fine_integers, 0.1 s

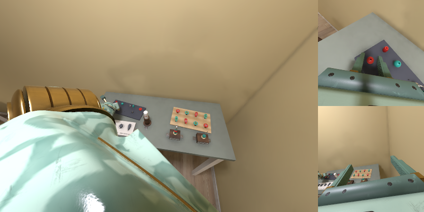R 355 -279 444, 75 66 -7, 66 -75 1, 110. L 189 707 29, 24 69 -68, 94 -34 -1, 36. Base. Head 45 50. Camera 74 55 685, 45 46 -77, 71 -70 0
35507,-27900,44395,-18742,-7131,-17520,11000,18914,70719,2859,-20655,-14469,-8885,3624,0,0,0,7908,8715

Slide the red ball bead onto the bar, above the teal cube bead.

35511,-27913,44392,-18737,-7130,-17525,11000,18907,70590,2683,-20668,-14467,-8890,3624,-7,17,0,7883,8714
